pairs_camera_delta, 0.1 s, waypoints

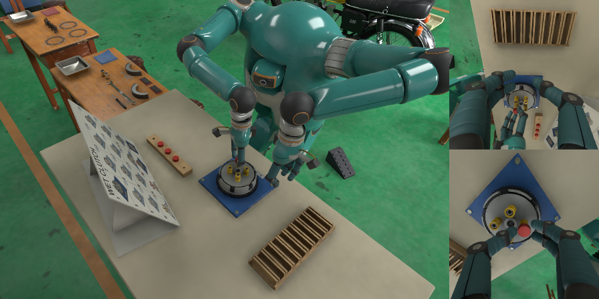R 45 28 999, -2 69 73, -9 -73 68, 23, tips 0 -20 145, 12 19 147, -12 20 147. L 152 76 819, 0 69 72, -76 47 -45, 27, tips 0 23 145, 12 -22 146, -12 -22 146. Base. Camera 848, 1 -69 -72

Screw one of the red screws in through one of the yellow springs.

R: position x=+0 y=+0 z=+0 rotation rx=-0.1 ry=+0.2 rz=+0.2 grip=-5 thumb thumb_x=+0 thumb_y=+4 thumb_z=+0 index index_x=+0 index_y=-4 index_z=+0 middle middle_x=+0 middle_y=-5 middle_z=+0 | L: position x=+0 y=+0 z=+0 rotation rx=-0.2 ry=-0.1 rz=-0.2 grip=+1 thumb thumb_x=+0 thumb_y=+1 thumb_z=+0 index index_x=+0 index_y=-1 index_z=+0 middle middle_x=+0 middle_y=+0 middle_z=+0 | base forward=+0 left=+0 turn_left=+0.0
